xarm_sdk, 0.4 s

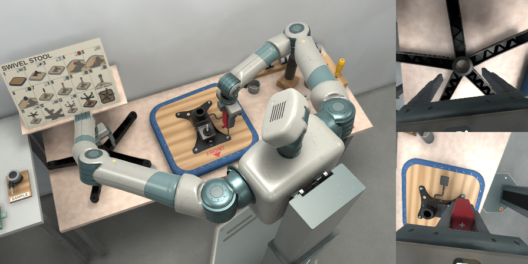R 447 -88 212, 0 0 -100, -99 15 0, 42. L 713 419 91, 0 0 -100, 1 -100 0, 122. Base. Camera -286 512 1784, 42 -26 -87, -58 -82 -4
right.set_servo_cartesian([446.5, -88.4, 212.1, -180.0, -0.3, -98.9])
right.set_gripper_position(277)
left.set_servo_cartesian([712.5, 418.8, 90.8, 180.0, 0.1, 0.5])
left.set_gripper_position(810)
base.move(0.0, 0.0, 0.0)

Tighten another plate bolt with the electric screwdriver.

right.set_servo_cartesian([455.9, -41.9, 256.9, -180.0, -0.3, -98.9])
right.set_gripper_position(211)
left.set_servo_cartesian([712.5, 418.7, 90.4, 180.0, 0.1, 0.5])
base.move(-0.1, 0.0, 0.0)
